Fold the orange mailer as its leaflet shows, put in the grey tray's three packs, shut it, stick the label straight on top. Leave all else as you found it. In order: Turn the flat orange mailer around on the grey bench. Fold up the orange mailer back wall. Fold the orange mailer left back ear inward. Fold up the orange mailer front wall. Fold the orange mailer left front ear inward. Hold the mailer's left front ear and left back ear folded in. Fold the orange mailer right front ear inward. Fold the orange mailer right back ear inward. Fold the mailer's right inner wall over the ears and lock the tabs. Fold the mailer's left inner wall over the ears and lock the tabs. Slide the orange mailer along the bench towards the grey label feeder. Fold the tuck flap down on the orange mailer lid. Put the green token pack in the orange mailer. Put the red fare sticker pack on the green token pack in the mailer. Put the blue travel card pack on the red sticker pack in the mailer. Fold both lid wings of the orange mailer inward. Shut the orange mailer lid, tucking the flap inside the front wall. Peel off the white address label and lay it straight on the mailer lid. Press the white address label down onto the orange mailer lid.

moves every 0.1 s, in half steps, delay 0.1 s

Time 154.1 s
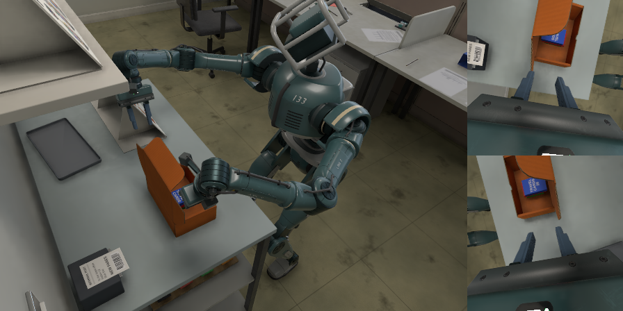C543 R433685478523590464415500447041e460662557 L481686400478591536585500553042e560666394

hold
hold
E503500
E522500
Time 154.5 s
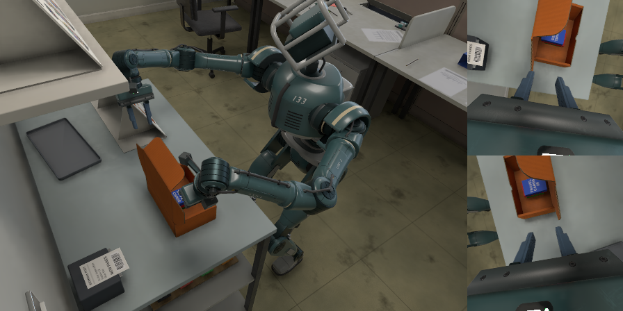C543 R433685478522590464415500447041e460662557 L481685400478591536585500553042e560666394

E553500
E589500
E618500
E633500
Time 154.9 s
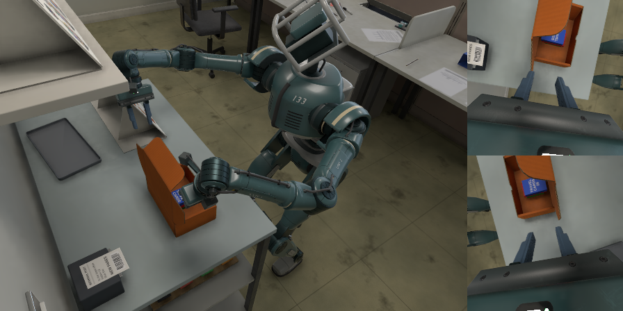C543 R433685478522590464415500447041e460662557 L481685400478591536585500553042e560666394

E632500
E615500
E583500
hold
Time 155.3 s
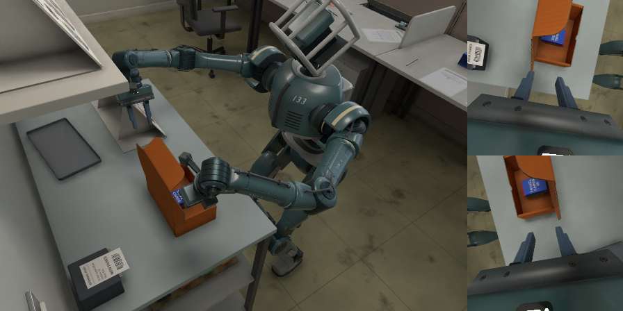C543 R433685478522590464415500447041e460662557 L481685400478591536585500553042e560666394

hold
hold
hold
hold
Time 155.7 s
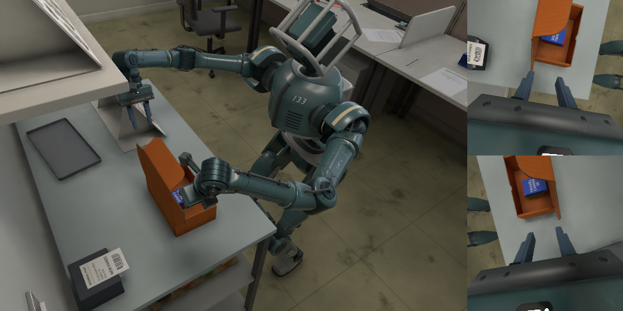C543 R433685478522590464415500447041e460662557 L481685400478591536585500553042e560666394

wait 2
R493506477 L488508490
R487512454 L474514481
R478518441502498501500 L458520480500498500500
R471518449 L451518488
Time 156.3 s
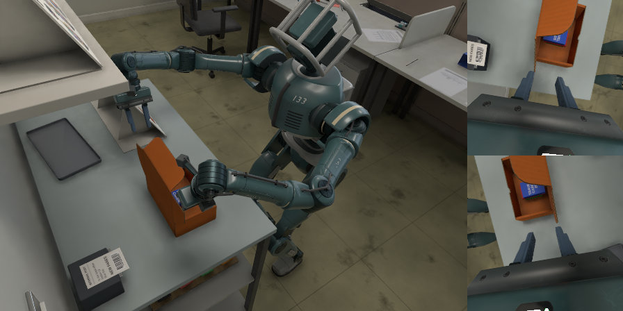C543 R432686474523590464415500447041e461662552 L479687398478591536585500553042e558666396

R480512468 L464510496
R491504487500500500500
R498500499
hold
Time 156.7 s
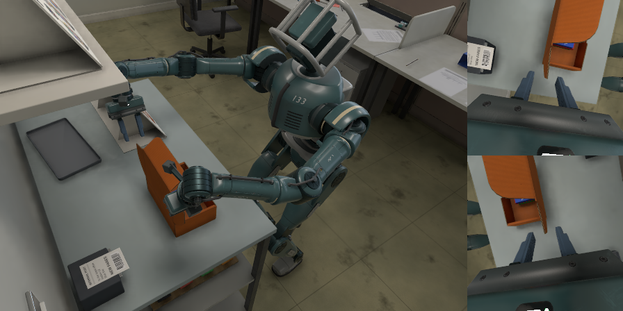C543 R428688467523591465415500447041e462660541 L472689396478591536584499554042e551664400

hold
hold
R499500502
hold
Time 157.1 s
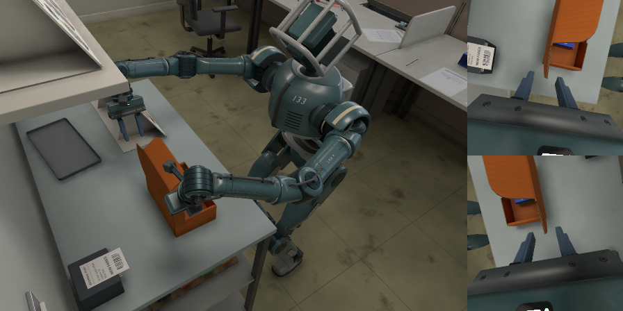C543 R428688467523591465415500447041e462660541 L472689396477591536584500554042e551664400

hold
R498498499
hold
R500500500
R503508499 L497506501
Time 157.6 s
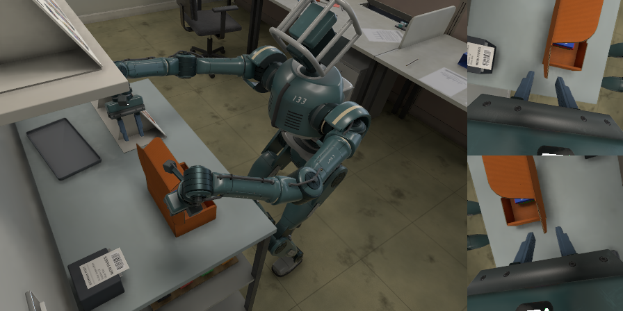C543 R428688467523591464415500447041e463660541 L472689396477591536584500554042e551664400

R506520494 L495518508499500502500
R507528488499500502500 L493530512
R509532486 L491534514
R509530489499500502500 L491530514499500502500
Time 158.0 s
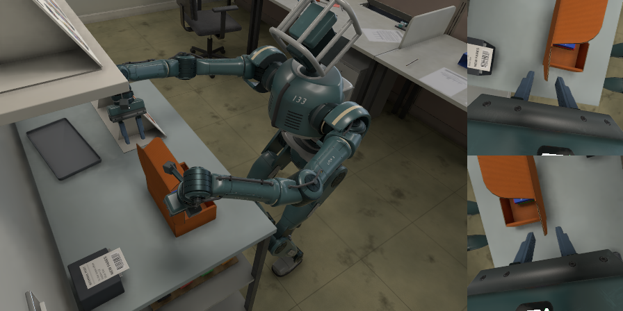C543 R429692466522591464415500447041e462662541 L471692398477591535584501554042e552666400

R508528491 L494526513
R506518494 L496518507
R502508497
L499502502
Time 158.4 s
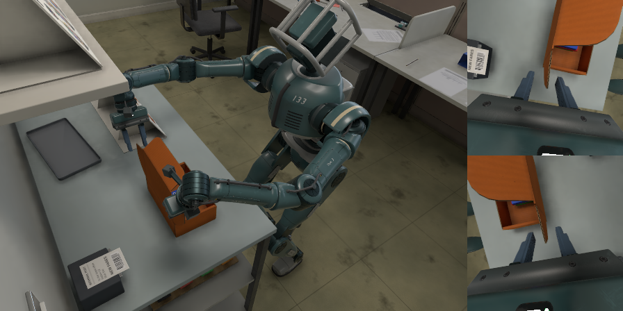C543 R430697464522591464415499447041e462666542 L470698400476591535584502554042e552670399

R500500500
R500500500500500500460 L500500500500500500460
L500500500500500500460
R500500500 L500500500500500500460
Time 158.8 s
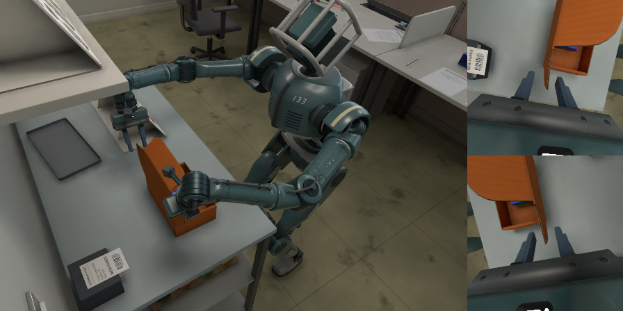C543 R430697464522591464415499447033e462666542 L470698400476591535584502554037e552670400

L500500500500500500467
hold
hold
hold
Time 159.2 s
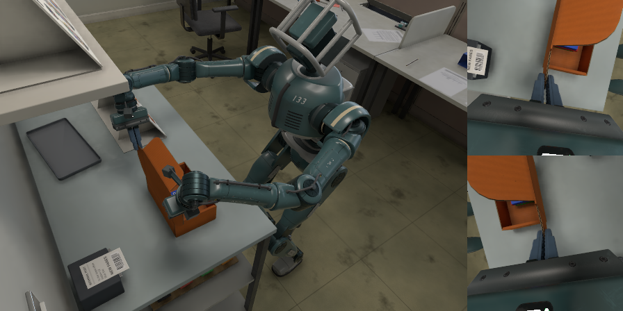C543 R430697464522591464415499447003e462666542 L470698400476591535584502554003e552670400

hold
R502500501500506500500 L503500502500496500500
R505500503500516500500 L505500503500486500500
R510500504498526499500e494504539 L507500507500474500500
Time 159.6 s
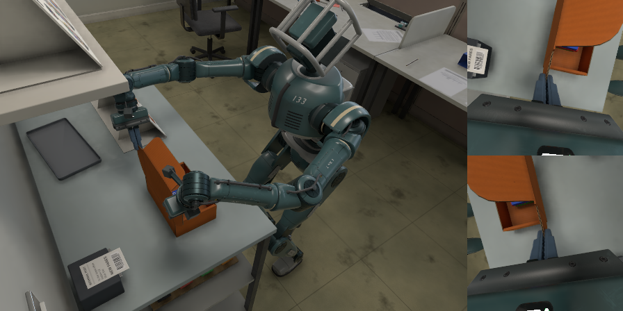C543 R431697464521591463414499449002e462666543 L470698400475591534583501556002e553670399

R511502505498534499500 L511500509500466500500
R514502504498538499500 L512500510502462501500
R514502504498540499500 L510500511503462499500
R513502501498538499500 L508500510503462499500
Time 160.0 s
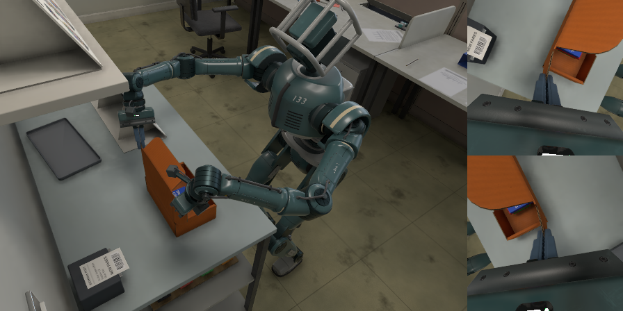C543 R433697465511591459404498471002e461667551 L472698402467590527567502574002e559674395

R513500501499538497500 L507500511501462498500e525502487
R514500500499540497500 L509500513501462498500
R514500500498540499500 L506500513501462498500
R513500499500538500500e500490514 L506500513501462498500
